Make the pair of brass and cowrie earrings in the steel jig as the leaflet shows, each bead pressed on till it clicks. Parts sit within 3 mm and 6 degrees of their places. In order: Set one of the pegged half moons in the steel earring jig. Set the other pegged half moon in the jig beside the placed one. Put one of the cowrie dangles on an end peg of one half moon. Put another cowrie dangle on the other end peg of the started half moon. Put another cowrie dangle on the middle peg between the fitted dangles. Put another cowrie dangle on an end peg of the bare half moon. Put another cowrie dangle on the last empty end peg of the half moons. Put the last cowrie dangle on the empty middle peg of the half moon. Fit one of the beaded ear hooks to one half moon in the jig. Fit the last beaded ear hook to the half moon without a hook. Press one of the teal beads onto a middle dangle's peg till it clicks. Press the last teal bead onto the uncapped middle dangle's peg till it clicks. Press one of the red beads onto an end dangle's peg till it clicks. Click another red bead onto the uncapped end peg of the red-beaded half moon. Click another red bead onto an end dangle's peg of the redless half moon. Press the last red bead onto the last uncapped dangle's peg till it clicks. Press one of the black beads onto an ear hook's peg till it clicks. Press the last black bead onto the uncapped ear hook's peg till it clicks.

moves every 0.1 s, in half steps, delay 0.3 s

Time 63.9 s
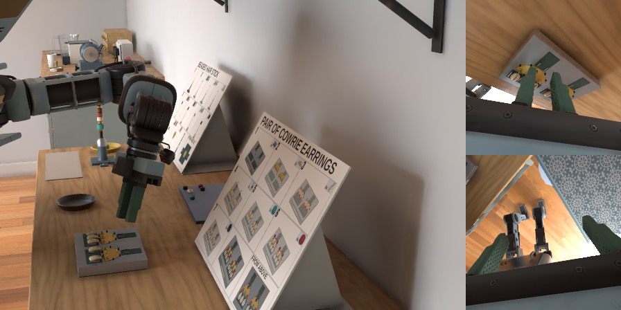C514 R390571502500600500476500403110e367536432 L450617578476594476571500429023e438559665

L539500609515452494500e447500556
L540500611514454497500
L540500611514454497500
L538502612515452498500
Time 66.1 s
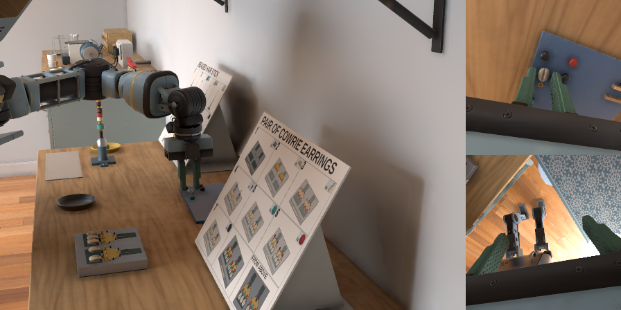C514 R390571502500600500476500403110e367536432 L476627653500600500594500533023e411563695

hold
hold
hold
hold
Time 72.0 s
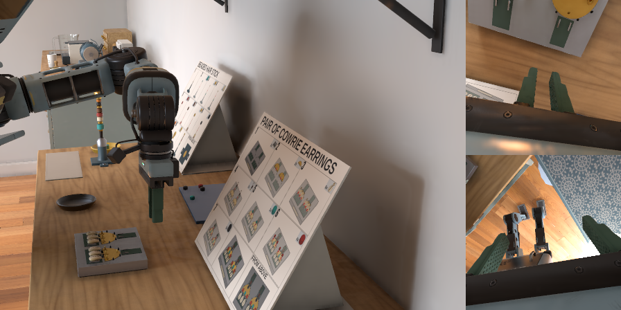C514 R390571502500600500476500403110e367536432 L466617578496600498467500594020e443551650

L582508584502492496500
L580516581502494496500e495510512
L572522574501494497500e500512504
L560524560501496497500e501516502
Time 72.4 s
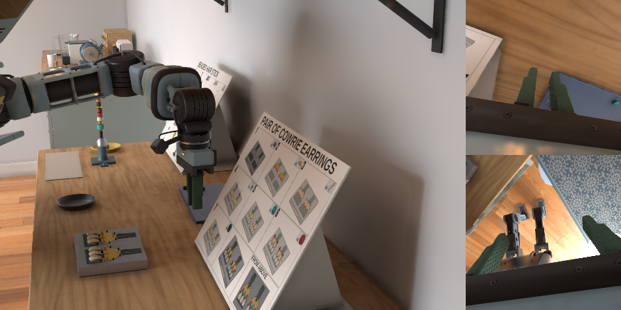C514 R390571502500600500476500403110e367536432 L485618597498600499462500592020e440554659

L542524541501496497500e502514499
L524514523
L510506510
L504502502502500499500
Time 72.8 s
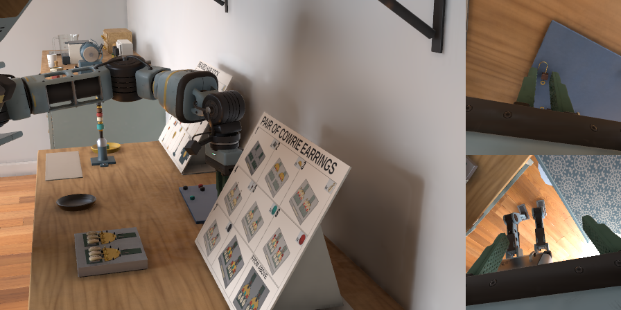C514 R390571502499600500476500403110e367536432 L500623612499600500458500591020e440557661

hold
hold
L499506498
L498512497
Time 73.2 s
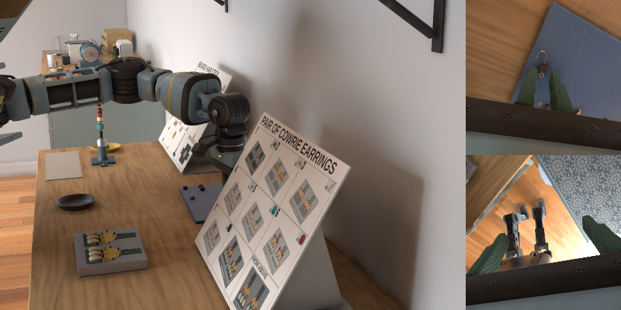C514 R390571502500600500476500403110e367536432 L502624614500600500457500590020e440558660

L497516499
L500514500
L500508500
hold
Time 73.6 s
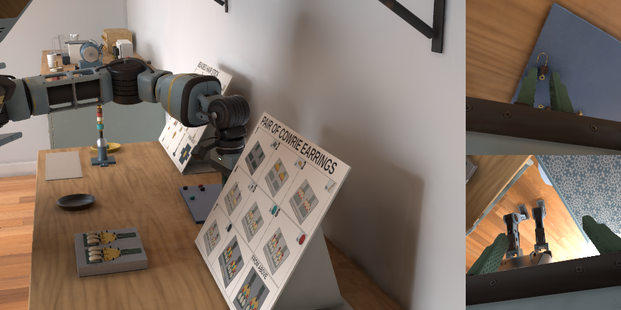C514 R390571502500600500476500403110e367536432 L502626614500600500457500590020e440559660

L500502500
L500502500500500500489
L500500500
hold
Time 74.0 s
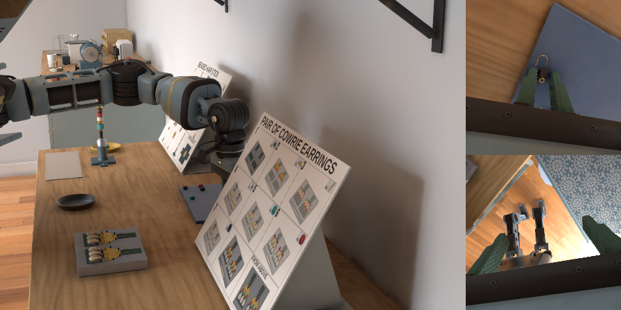C514 R390571502500600500476500403110e367536432 L502627614500600500457500590020e440559660

hold
L500500500500500500497
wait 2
L500492500
L499482498500502500500
L494466497500510500500
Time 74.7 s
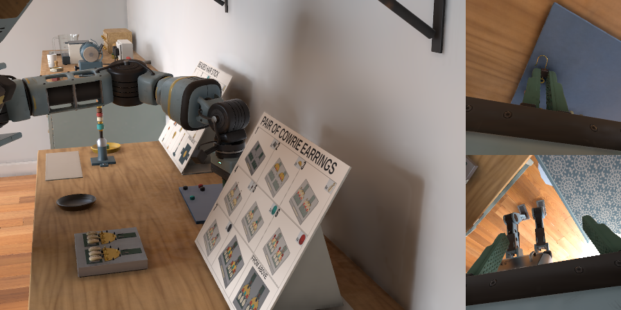C514 R390571502500600500476500403110e367536432 L502627614500600500457500590010e440560660

L484456495500520500500
L471458489500540500500
L458470483500558500500
L448486477500572500500
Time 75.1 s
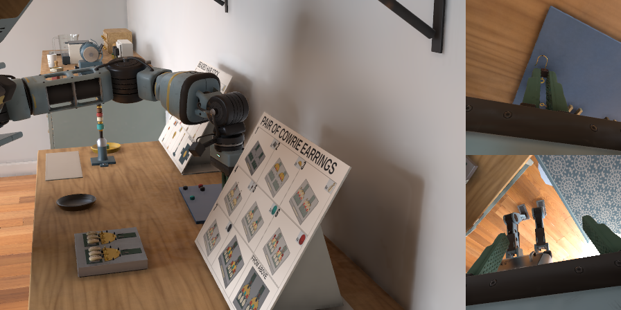C514 R390571502499600500476500403110e367536432 L501622613500600500462500593010e440558660

L443494473500582500500e488492519
L444498470500586500500e490492515
L445500467500588500500e494500510
L445502467500588500500e497504506
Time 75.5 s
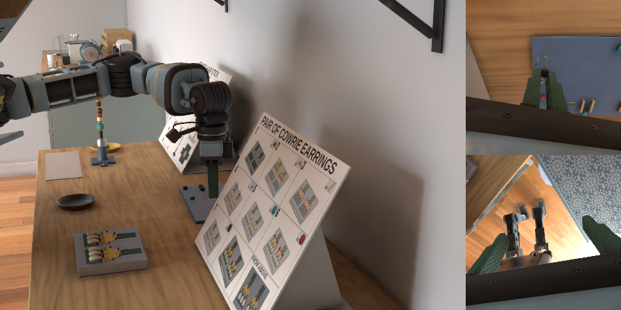C514 R390571502499600500476500403110e367536432 L491617609501600500509500600010e437555665

L446500466500586500500e500500500
L449500462500586500500e502500496
L449500462501586502500e503498494
L450500461501586502500e508500486
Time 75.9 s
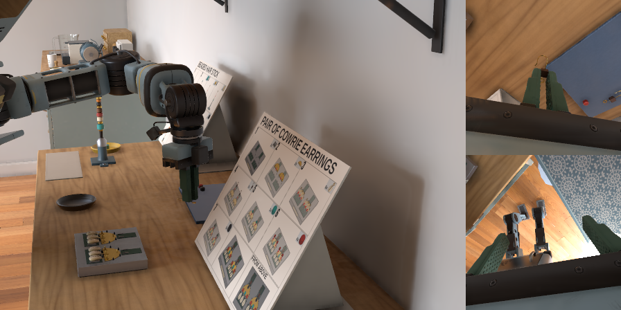C514 R390571502499600500475500403110e367536432 L478616602501600500569499572010e436555667

L452500460500586500500e507496484
L452502460500586500500
L451500459501588502500
L455498457501586502500
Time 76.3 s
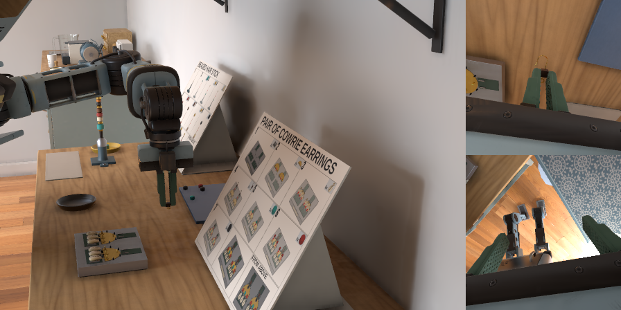C514 R390571502500600500476500403110e367536432 L467616593500600500599500514010e437554665

L455502457500586500500
L456506458500586500500e514498472
L457510457500584500500e513500467
L462516462500576500500e513506467
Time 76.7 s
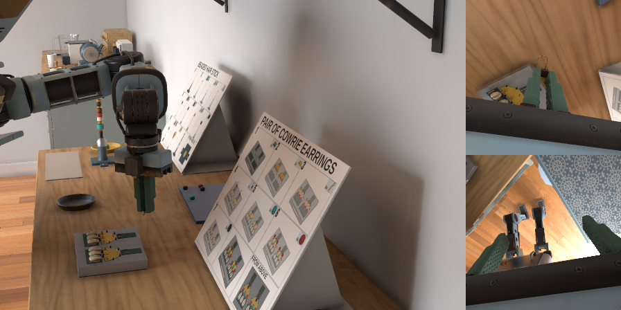C514 R390571502500600500476500403110e367536432 L457616584500600500586500450010e439554660

L468520468501562502500e512508472
L479516480501542502500
L489510488500526500500
L494506494498512501500
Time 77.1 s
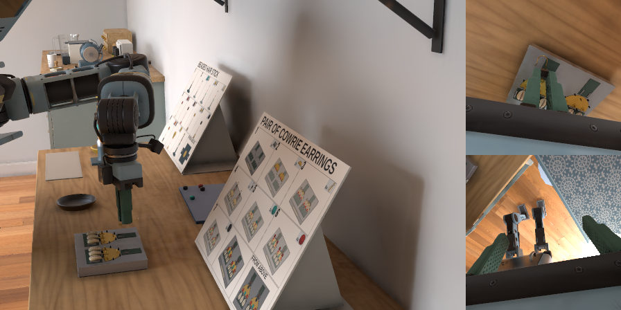C514 R390571502499600500476500403110e367536432 L447619575500600500542500409010e442555653

hold
hold
hold
L500506500
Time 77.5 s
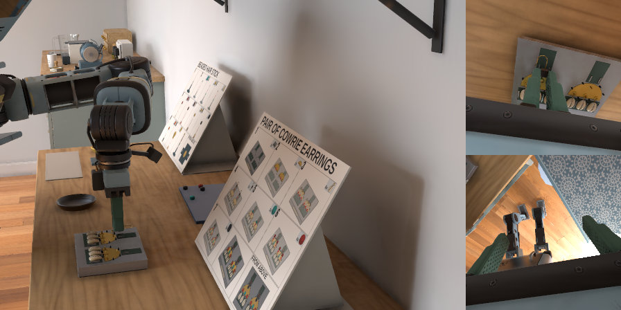C514 R390571502499600500476500403110e367536432 L445621573499600500526500403010e444556650

L500510500502500499500
L500510500
L500508500
L500508500
L500504500499500498504
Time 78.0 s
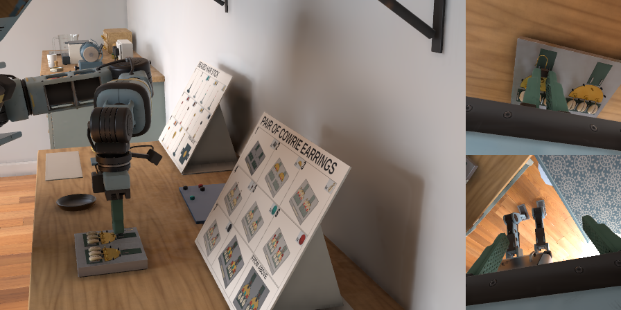C514 R390571502500600500476500403110e367536432 L445623573500600501526501403010e444557650

hold
hold
hold
hold
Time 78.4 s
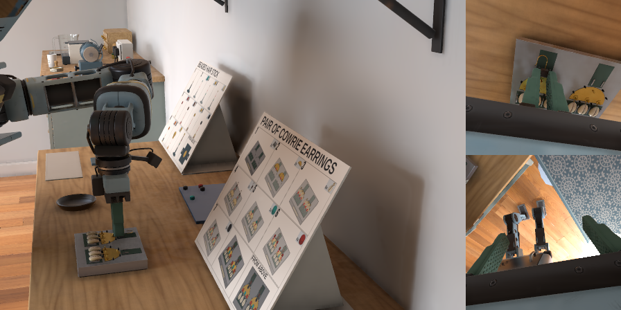C514 R390571502500600500476500403110e367536432 L445624573500600500526500403014e444558649

hold
L500494500
L503486501
L511478507500494500500
L522476518500486500505
L542478534500472500500
L564484549500460500500
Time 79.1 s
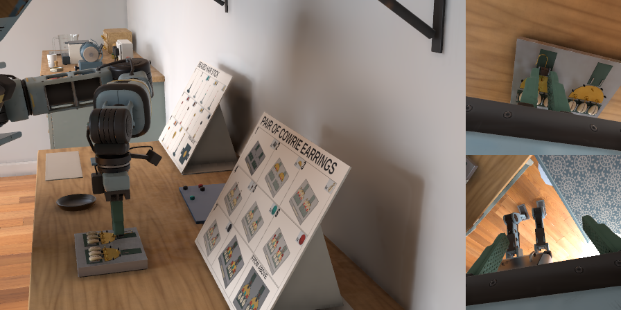C514 R390571502500600500476500403110e367536432 L445622573500600500526500403014e444557650

L580492560498450501500
L588498570500444500500e483500539
L592500572500442500500e484498532
L592498569500442500500
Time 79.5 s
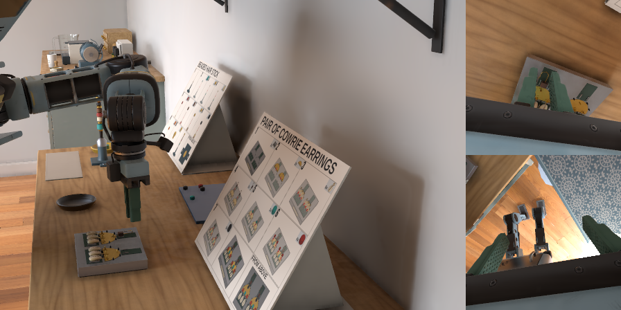C514 R390571502500600500476500403110e367536432 L454618580500600500545500411019e441556656

L592502569500442500500
L593504571502440499500
L593500571501442497500
L592502569499442498500
